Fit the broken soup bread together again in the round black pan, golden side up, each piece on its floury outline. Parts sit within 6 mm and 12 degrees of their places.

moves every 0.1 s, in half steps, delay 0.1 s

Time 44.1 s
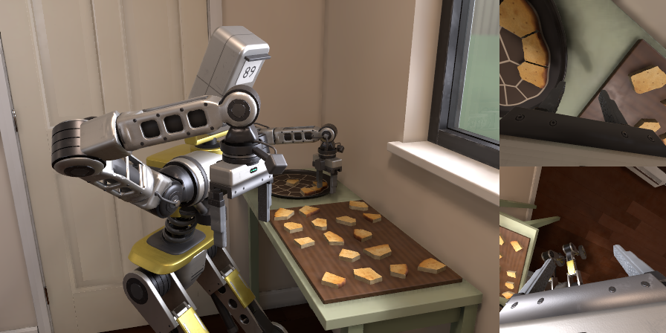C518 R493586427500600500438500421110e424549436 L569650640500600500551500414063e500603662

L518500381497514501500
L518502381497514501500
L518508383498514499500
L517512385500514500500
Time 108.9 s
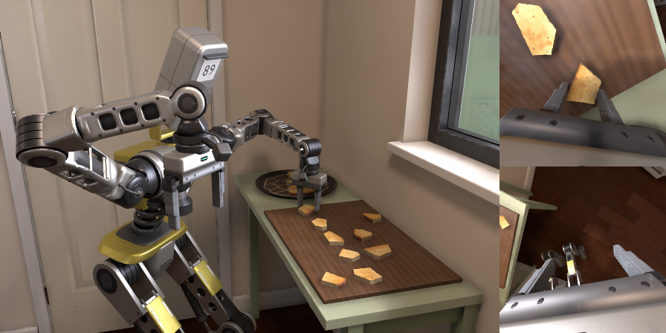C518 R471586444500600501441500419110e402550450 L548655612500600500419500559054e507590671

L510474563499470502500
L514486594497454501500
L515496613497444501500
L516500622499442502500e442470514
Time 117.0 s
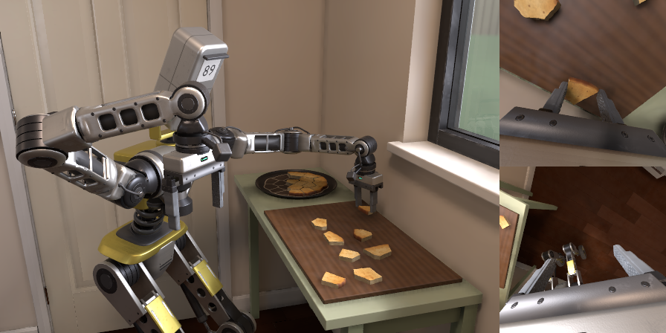C518 R471586444500600501441500419110e402550450 L593650601508600501446504584055e533603647

L414500588498474499500
L412500588498474499500
L412500588499472497500
L411500590499472497500
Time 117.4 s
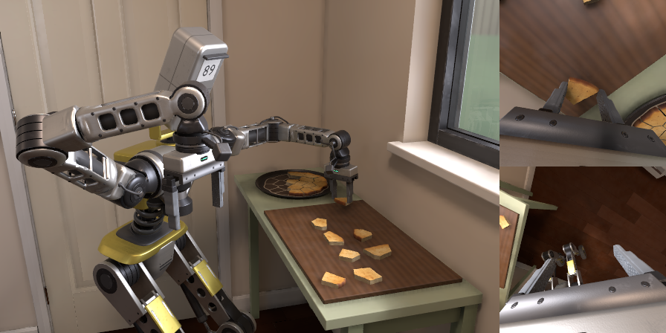C518 R471586444500600501441500419110e402550450 L575650619509600501431506572055e516595666

L411500590496474499500
L414500588496474499500e382440535
L414500588498474499500e379448523
L414502588499472497500e380454511
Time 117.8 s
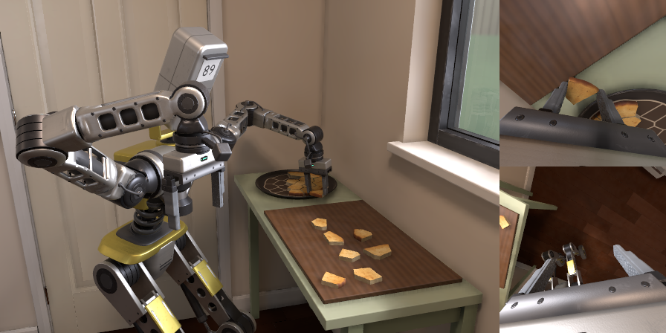C518 R471586444500600501441500419110e402549450 L556650638511599501418509557055e491582677

L411510590499472497500e382460499
L415516587496474499500e391472491
L425518575496478499500
L440514562498482499500
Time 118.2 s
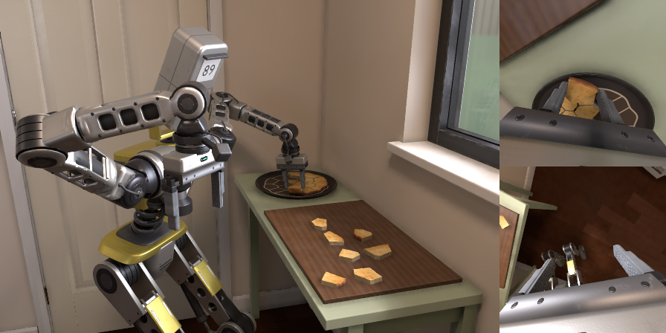C518 R471586444500600501441500419110e402550450 L538652657513599502409511540055e466573677

L459508543500488500500
L476504526500492500500
L490502511
L497500503
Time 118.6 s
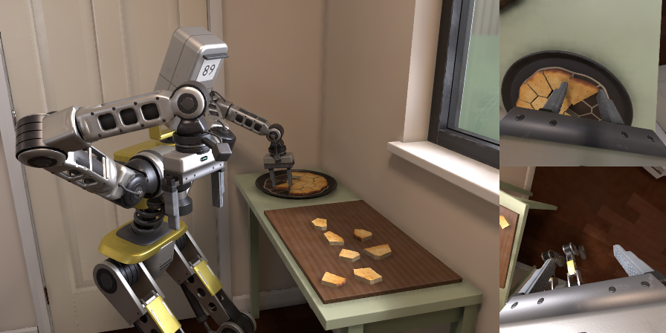C518 R471586444500600501441500419110e402549450 L528654666514599502405512530055e455571675

hold
hold
L500508500
L500516500
L502518501
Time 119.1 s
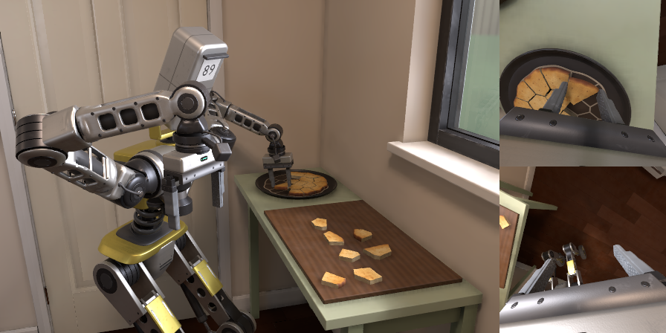C518 R471586444500600501441500419110e402549450 L528655667513599502405512530055e455571675

L502516501
L500512500
L500508500
hold
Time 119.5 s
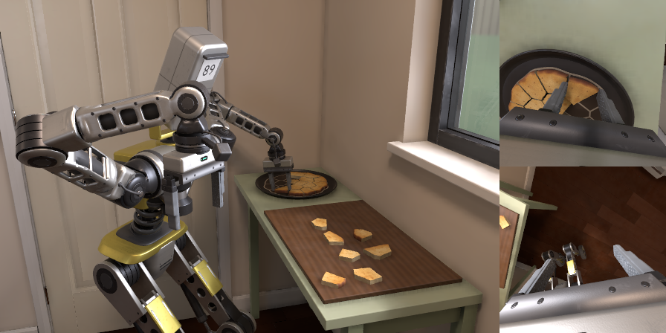C518 R471586444500600501441500419110e402550450 L528658667513599502405512530055e457572675

L500500500501500498504
hold
L500500500500500500500
hold
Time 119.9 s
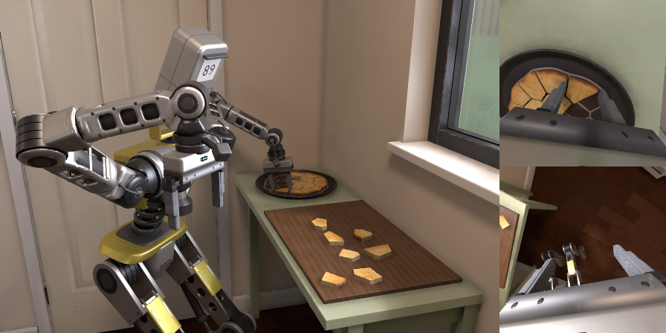C518 R471586444500600501441500419110e402550450 L528658667514599502405513530059e457572675

hold
hold
L498486499
L502474494500502500500
